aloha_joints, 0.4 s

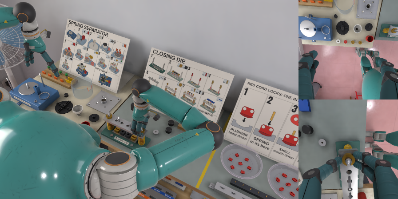R joints 78 48 -64 115 -98 95 82, 385 -101 913, -2 -2 -100, -100 0 2, 22, tips 0 -21 146, 12 18 147, -12 18 147. L joints 96 102 -56 126 -60 101 -38, 309 321 1128, 0 0 -100, 0 -100 0, 126, tips 0 75 145, 12 -74 147, -12 -74 147. Torso joints 475. Base. Camera -233 -458 1794, 63 33 -70, 49 -87 3
[1.671, 1.772, -0.977, 2.204, -1.054, 1.756, -0.659, 1.00, 0.000, 0.075, 0.145, 0.012, -0.074, 0.147, -0.012, -0.074, 0.147, 1.368, 0.836, -1.108, 2.012, -1.705, 1.665, 1.428, 0.18, 0.000, -0.021, 0.146, 0.012, 0.018, 0.147, -0.012, 0.018, 0.147, 0.475, 0.000, 0.000, 0.000]

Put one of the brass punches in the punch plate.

[1.671, 1.772, -0.977, 2.204, -1.054, 1.756, -0.659, 1.00, 0.000, 0.075, 0.145, 0.012, -0.074, 0.147, -0.012, -0.074, 0.147, 1.368, 0.836, -1.108, 2.012, -1.705, 1.665, 1.428, 0.25, 0.000, -0.025, 0.146, 0.012, 0.024, 0.147, -0.012, 0.024, 0.147, 0.475, 0.000, 0.000, 0.000]
